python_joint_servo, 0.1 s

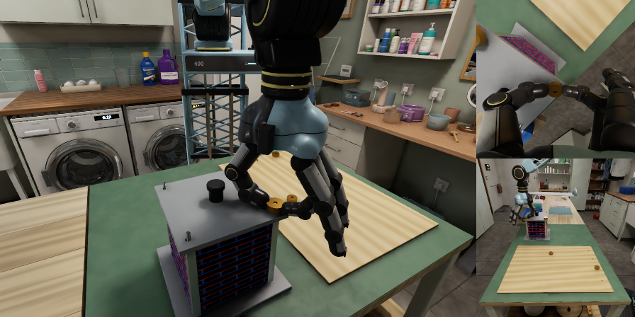R joints 4 61 20 66 -20 57 -40, 904 100 173, 0 1 -100, 53 85 0, 20, tips 0 -24 157, 30 94 177, 0 20 159, -30 98 176. Torso joints 701. Base. Camera 1213 17 413, -89 7 -44, 7 100 1
arm.servo_j([0.067, 1.057, 0.350, 1.158, -0.355, 0.987, -0.699])
arm.gripper.move(0.020)
arm.move_thumb(0.000, -0.024, 0.157)
arm.move_index(0.030, 0.094, 0.177)
arm.move_middle(0.000, 0.020, 0.159)
arm.move_ring(-0.030, 0.098, 0.176)
torso.move(0.701)
base.move(0.000, 0.000, 0.000)

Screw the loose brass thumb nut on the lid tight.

arm.servo_j([0.065, 1.057, 0.348, 1.156, -0.353, 0.988, -0.692])
arm.gripper.move(0.007)
arm.move_thumb(0.000, -0.025, 0.157)
arm.move_middle(0.000, 0.019, 0.159)
